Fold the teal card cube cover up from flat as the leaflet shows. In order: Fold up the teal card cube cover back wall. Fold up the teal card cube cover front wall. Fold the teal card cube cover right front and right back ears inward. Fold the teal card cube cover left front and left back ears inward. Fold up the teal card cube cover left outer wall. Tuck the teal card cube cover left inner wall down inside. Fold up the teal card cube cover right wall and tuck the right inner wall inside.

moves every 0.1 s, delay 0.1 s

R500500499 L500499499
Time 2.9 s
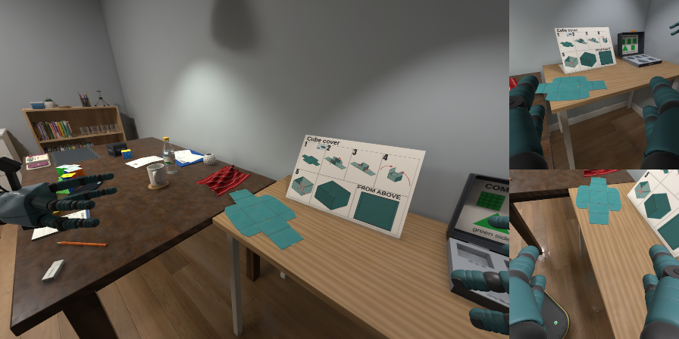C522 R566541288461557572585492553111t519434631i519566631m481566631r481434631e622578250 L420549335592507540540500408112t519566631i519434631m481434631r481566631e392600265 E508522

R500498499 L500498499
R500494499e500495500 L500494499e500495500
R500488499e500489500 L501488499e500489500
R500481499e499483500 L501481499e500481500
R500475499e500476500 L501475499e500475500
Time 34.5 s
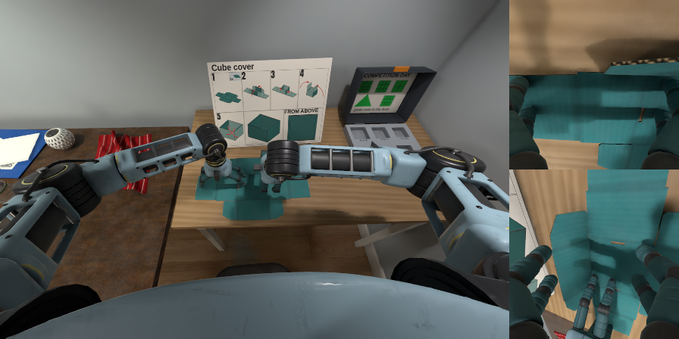C558 R512629329494592540500540408090t519447631i519553631m481553632r481447631e590578298 L471648331499600501600501505112t519577624i519426626m481426625r481577624e410580287 E496558

R516499506494499503500i500506500m500506500r500494500 Li500500501m500500501r500497502
R516500507494500503500t500492500i500508500m500508500r500492500
R515500507494500503500i500506500m500506500r500494500 Lt500497502i500502502m500502502r500495503
R515501507493500503500t499493498i500508498m500508498r500492498 Lt500498501i500502500r500496502
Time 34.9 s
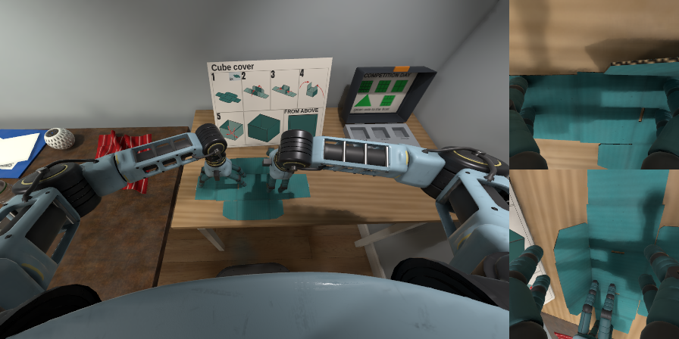C558 R517629331491594534500534406108t519437631i519562631m481562631r481438631e596576296 L471647331499600501600501505112t519577624i519425626m481425626r481577624e410580287 E496558

R514502507493499503500t499495498i500506498m500506498r500494498 Li500501500m500501500r500497502
R512502507494499503500t500493497i500507497m500507497r500493497 Li500500499r500498501
R509503506494499503500 Lt500499500i500499499m500500499
R506502505 Lm500499499r500498501
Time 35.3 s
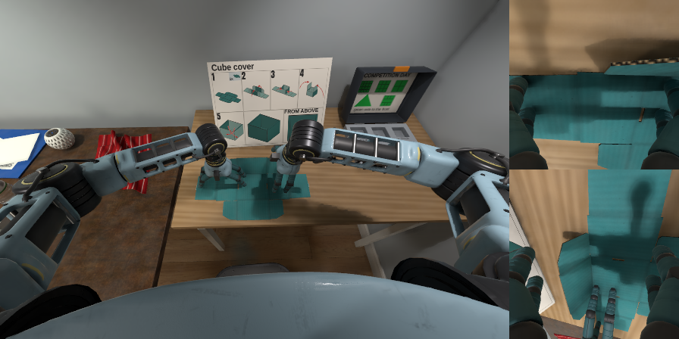C558 R521629333487596527500527404111t519430629i519569629m481569629r481431629e600574293 L471647331499600500600501505112t518577624i519425625m481425625r481578624e410580287 E496558

Lt500498502i500501501m500501501r500496503
Lt500495503i500505503m500505503r500492504
Li500506503m500506503
Li500504502m500505502r500493503
Lt500497501i500502501m500502501r500495502
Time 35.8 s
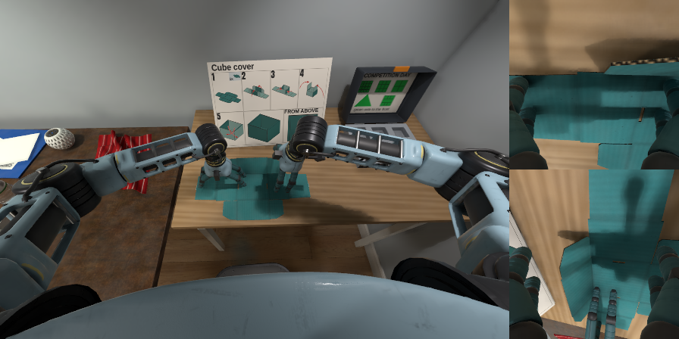C558 R522630334486596524500524403111t519428628i519571628m481571628r481429628e601574293 L471647331499600500600501505112t518577624i519426626m481426626r481577624e410580287 E496558

Lt500498501i500501500m500501500r500497502
Lt500499501i500499500
R499500500 Lt500496502i500504502m500504502r500494504
R499501500 Lt500495503i500505503m500505503r500492504
R499501500 Lt500496502m500504502r500493503
Lt500497502i500502501m500502501r500495503
Lt500498501i500501500m500501500r500497502
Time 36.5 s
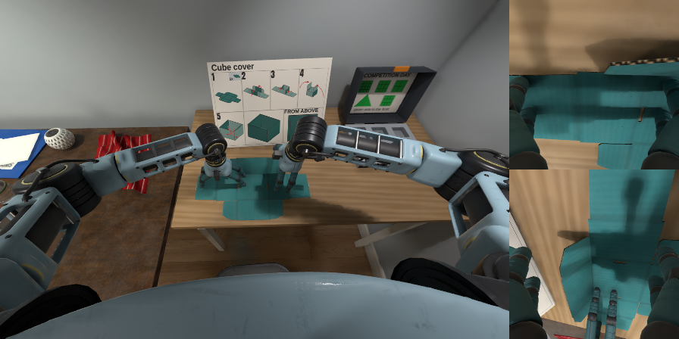C558 R522630334486596524499524403111t519428628i519571628m481571628r481429628e601574293 L471647331499600500600501505112t518577624i519426626m481426626r481577624e410580287 E496558

Lt500499501i500500499m500500501
Li500499500m500499500r500498502
Lt500499501i500499500r500498501
R500497499t500504502i500498501m500496502r500502501
R500492497t500507503i500492503m500491504r500508503 Lt500499500i500499499m500499499
R500486495i500496502m500495502r500504502 Lr500499501
R500482493i500498502m500497501r500503502
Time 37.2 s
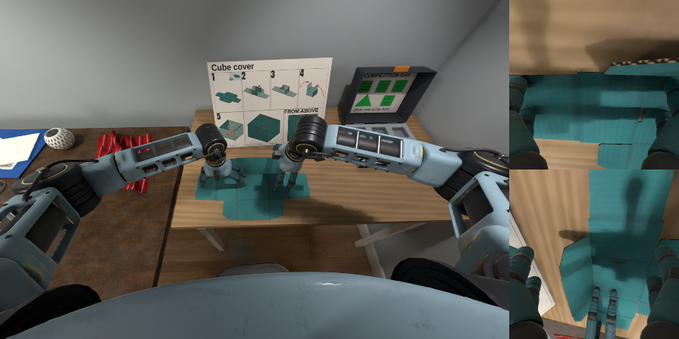C558 R522629334486596524499524403111t519432630i519569629m481568630r481431629e601574293 L471647331499600500600501505112t518578624i519425626m481425625r481578624e410580287 E496558

R500481491t500503501i500496502m500498501r500504502
R500482490t500505502i500490503m500493503r500509503 Lt500497502i500502502m500502502r500495503
R500486488t500505500i500497500m500495500r500505500 Lt500495503i500505503m500505503r500493504
R499491488500500499500i500497499m500497499r500503499
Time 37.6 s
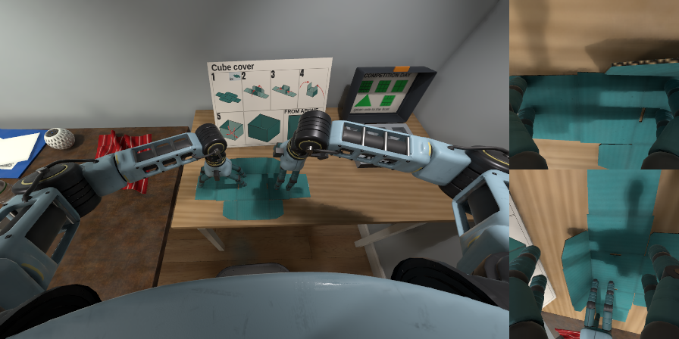C558 R522624331486596524499524403110t519437632i519563632m481563632r481437632e602572293 L471648331499600500600501505112t518578624i519425625m481425625r481578624e410580287 E496558

R496495486500500498500t500506499i500496499m500496499r500503499 Lt500497502i500503501m500503501r500495503
R492499485500500497500t500503500i500493501m500495501r500506501 Lt500498501i500501500m500501500r500496502
R487501483499500496500t500503500i500496500m500497500r500504500 Lt500499501r500497501
R484502482499500496500t500504500i500496500m500491500r500509500 Li500499500m500499500r500498501
